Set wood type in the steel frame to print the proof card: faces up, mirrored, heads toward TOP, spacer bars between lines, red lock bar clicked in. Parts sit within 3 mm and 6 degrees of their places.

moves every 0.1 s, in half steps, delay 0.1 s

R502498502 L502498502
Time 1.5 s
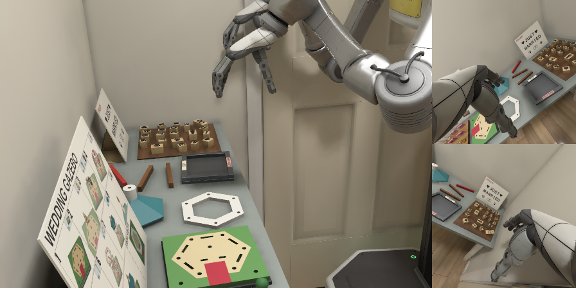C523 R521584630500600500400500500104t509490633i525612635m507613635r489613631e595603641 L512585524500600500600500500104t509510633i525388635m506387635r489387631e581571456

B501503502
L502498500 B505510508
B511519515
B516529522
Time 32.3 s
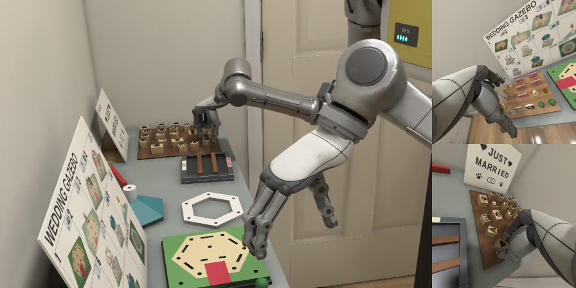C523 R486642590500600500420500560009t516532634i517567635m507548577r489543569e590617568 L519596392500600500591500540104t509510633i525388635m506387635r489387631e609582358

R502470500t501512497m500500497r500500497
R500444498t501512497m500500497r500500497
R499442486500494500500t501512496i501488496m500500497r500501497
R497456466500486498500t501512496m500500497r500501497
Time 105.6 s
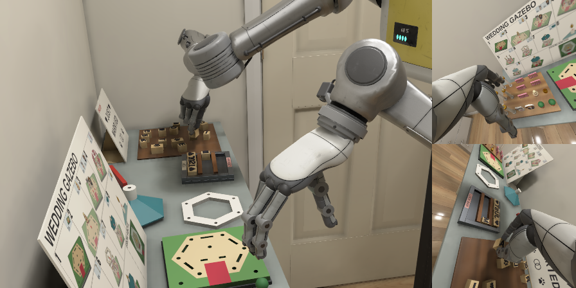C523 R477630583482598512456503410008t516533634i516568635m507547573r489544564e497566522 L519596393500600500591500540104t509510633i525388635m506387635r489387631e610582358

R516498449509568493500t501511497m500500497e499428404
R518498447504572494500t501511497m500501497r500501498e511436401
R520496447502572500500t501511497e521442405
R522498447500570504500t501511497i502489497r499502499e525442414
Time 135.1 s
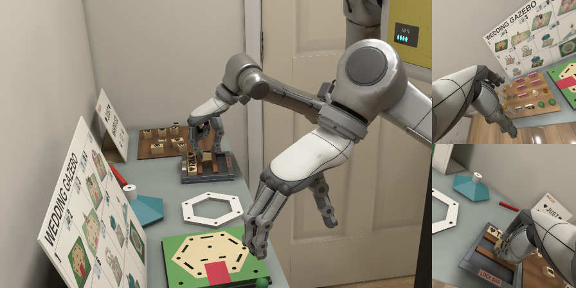C523 R486633547501600502400501496010t516532634i517567635m507549568r489546560e588617569 L519596392500600500591500540104t509510633i525388635m506387635r489387631e609582358

Rt500511497
Rt500510497
Rt499510497
Rt499510497
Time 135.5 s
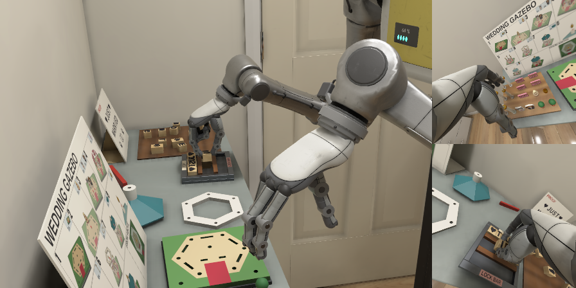C523 R486633547501600502400501496010t516532634i517567635m507549568r489546560e588617568 L519596392500600500591500540104t509510633i525388635m506387635r489387631e609582358

R500502502t499510497
R500506502500502502500t499510497
R500512500t499510497
R502516500t499510497
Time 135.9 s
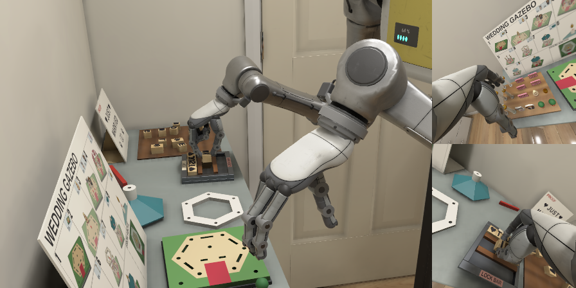C523 R486635547500600502400500497010t516532634i517567635m507549568r489546560e589617568 L519596392500600500591500540104t509510633i525388635m506387635r489387631e609582358

R502518502t499511497
R502518504t499511498
R502514504t499510498
R500510502t500508498i501492498
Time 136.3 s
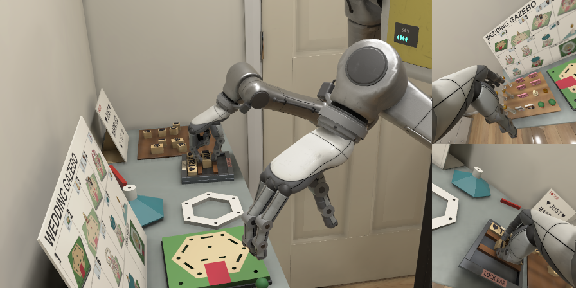C523 R486639548500600502400500497010t516532634i517567635m507549568r489546560e591617568 L519596392500600500591500540104t509510633i525388635m506387635r489387631e609582358

Rt500503499i500497499
Rt500500499i500501500
Rt500499500
Ri500501500
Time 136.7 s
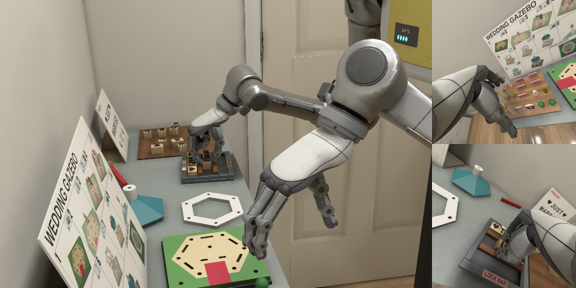C523 R486640548500600502400500497012t515531634i517569635m507549568r489546560e591617568 L519596392500600500591500540104t509510633i525388635m506387635r489387631e609582358

Rt500499500
Rt500498500i500502500
hold
Ri500503500m500499503r500499502
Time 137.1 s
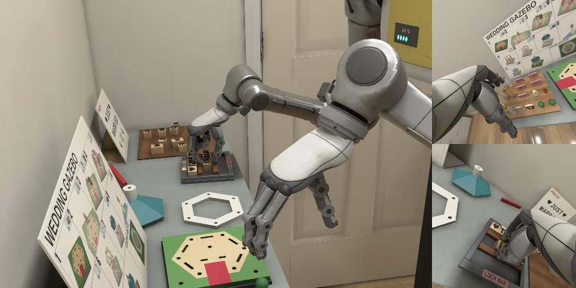C523 R486640548500600502400500497014t515529634i517570635m507549568r489546560e591617568 L519596392500600500591500540104t509510633i525388635m506387635r489387631e609582358

R502498502m500499507r500499506
Rt500499500i500502500m500498508r500498508
Rm499500506
Ri499501500r500499503
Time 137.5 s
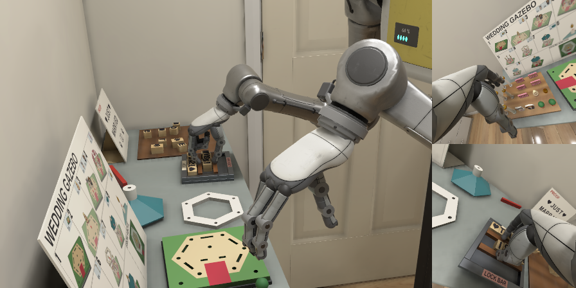C523 R486640548500600502400500497016t515528634i517573635m507547575r489544567e591617568 L519596392500600500591500540104t509510633i525388635m506387635r489387631e609582358

Rm500500502
hold
R502496500
R502482500
R500468502m500500501r500500501
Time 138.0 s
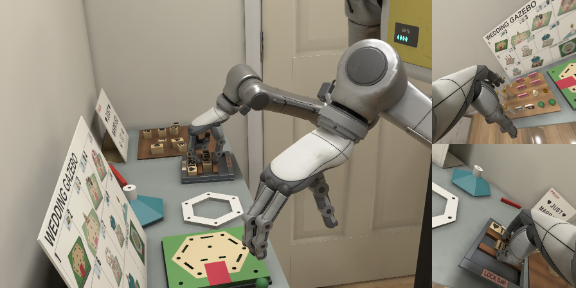C523 R486639548500600502400500497016t515528634i516574635m507547577r489544569e591617568 L519596392500600500591500540104t509510633i525388635m506387635r489387631e609582358

R493464514500496500500m500500502r500500502
R486466531500492500500
R474480554500484500500
R462492575498478498500m499501501r500500501
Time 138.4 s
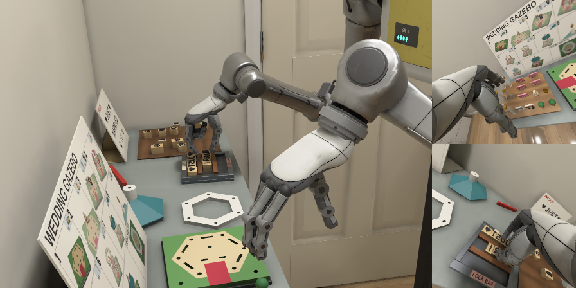C523 R483632552499600502400500493016t515528634i516574635m507546579r489544570e587616572 L519596392500600500591500540104t509510633i525388635m506387635r489387631e609582358

R455498589498474498500
R451498593498472500500
R453498589498474502500
R460498581498476502500
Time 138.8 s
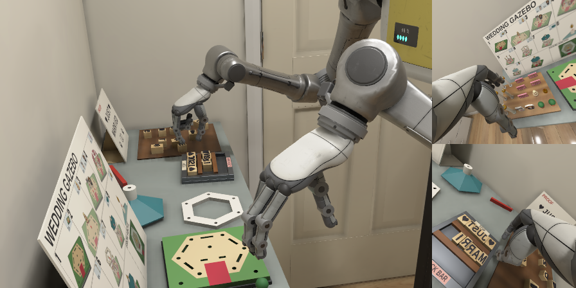C523 R473632571501600501404501473017t515528634i516574635m506547580r489544571e580608590 L519595393500600500591500540104t509510633i525388635m506387635r489387631e609582358

R471504562500482502500
R481510541500488502500
R491514519
R498514506
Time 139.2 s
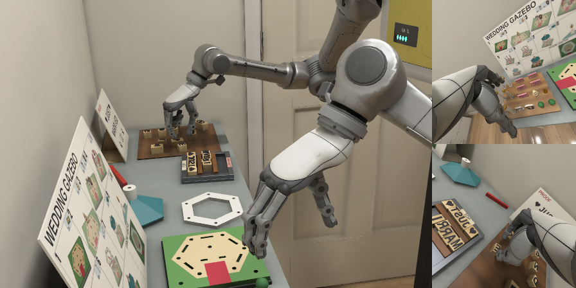C523 R467634582500600500408501462017t515528634i516574635m506547580r489544571e575600600 L519595393500600500591500540104t509510633i525388635m506387635r489387631e609582358

R502512500
R502506500
R502502500
hold
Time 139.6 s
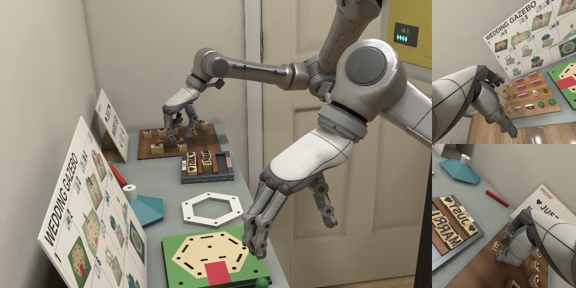C523 R467636583500600500408500462017t515528634i516574635m506547580r489544571e575601600 L519596393500600500591500540104t509510633i525388635m506387635r489387631e609582358

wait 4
R504496498
hold
R502498498
hold
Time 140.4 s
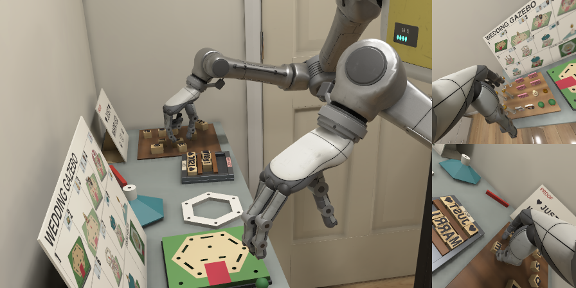C523 R467636583500600500407500462017t515528634i516574635m506547580r489544571e575601600 L519595393500600500591500540104t509510633i525388635m506387635r489387631e609582358

hold
R502504500
R502512500
R502520500
R502520500t500501500i500499500
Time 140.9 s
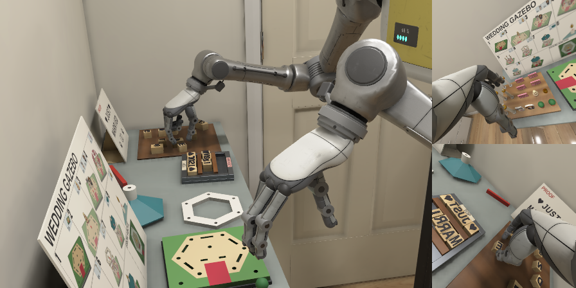C523 R467639583500600500407500462017t515528634i516574635m506547580r489544571e575601600 L519596393500600500591500540104t509510633i525388635m506387635r489387631e609582358

R502514500t501504500i500496500
R502506500500502500500
Ri500496500
Rt500503500i500496500
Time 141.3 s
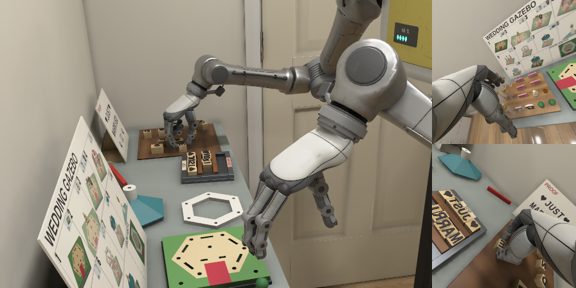C523 R467642583500600500407500463012t515531634i516571635m506547580r489544571e576602599 L519596393500600500591500540104t509510633i525388635m506387635r489387631e609582358

Ri500495500
Rt500499500i500499500
Rt500503499i501495498m500500499r500500499
Rt500508498i501492497m500500497r500500497
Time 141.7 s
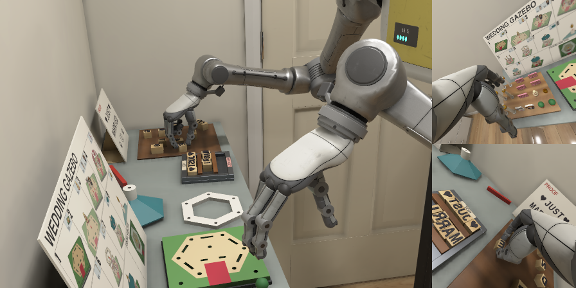C523 R467641583500600500407500463011t515531634i517569636m506547580r489544571e576602598 L519596393500600500591500540104t509510633i525388635m506387635r489387631e609582358

R502494500t501511497i501490497
R502470500t501511497i501492498m500500497r500500497
R502444496t501511497i501491498m500500497r500500497e489492509
R509442483500504500500t500510498m500500497r500500497
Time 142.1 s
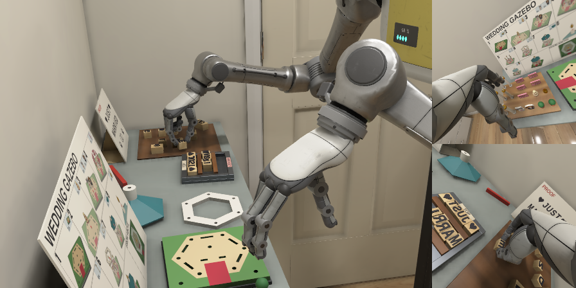C523 R467637583500600500407500463009t516532634i517568635m507548576r489544568e576601599 L519596393500600500591500540104t509510633i525388635m506387635r489387631e609582358

R519454465500508500500t500510498m500500497r500500497
R533472438500514500500t500510497m500500497r500501497
R544490415500520500500t501510497m500500497r500501497
R552498400500524500500t501510497m500500497r500501497
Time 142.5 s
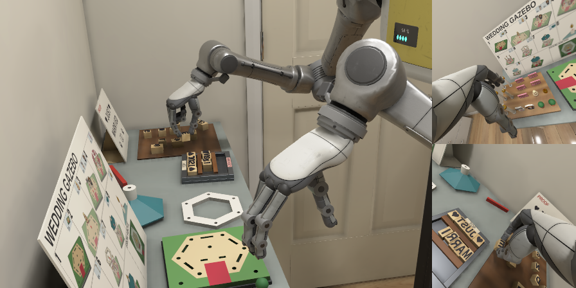C523 R471630575500600500405500469009t516532634i517568635m507548573r489544564e577603597 L519595393500600500591500540104t509510633i525388635m506387635r489387631e609582358

R552498396500524500500t501510498m500500497r500501498e525550412
R550498399500524500500t501510498m500500497r500501498
R545500407500522500500t501510497m500501498r500501499
R535506430500516498500t501510497
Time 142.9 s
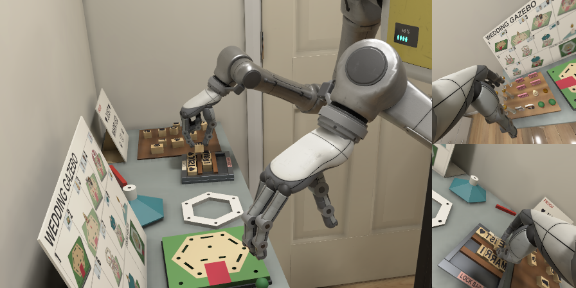C523 R482629551499600500401499489009t516532634i516568635m507548569r489546561e583613579 L519596392500600500591500540104t509510633i525388635m506387635r489387631e609582358

R526512454500510498500t501510497
R514516477t501510498
R505514492t500510498
R502510500t500510497
